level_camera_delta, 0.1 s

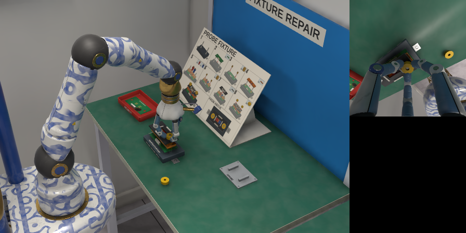R -14 1039 1295, -1 100 0, -60 0 -80, 20, tips 0 -18 146, 15 9 146, -17 9 146. Base. Camera 1131, 0 60 80, 100 0 0

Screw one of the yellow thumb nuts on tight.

R499501500500491500486t500501500i498499499m502498499 B500500500
